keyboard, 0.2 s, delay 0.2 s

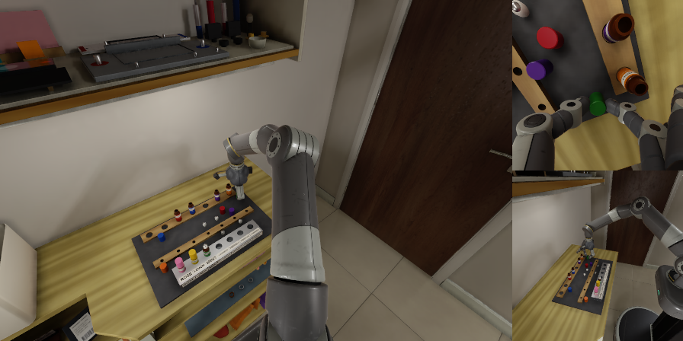R -82 789 771, -1 100 7, -24 -7 97, 18, tips 0 -22 175, 30 111 168, 0 19 178, -30 112 168. Base. Camera 842, 0 65 76, 100 0 0

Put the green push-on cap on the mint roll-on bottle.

> a6 r36 s18 q1 x14 ring 0 -1 1
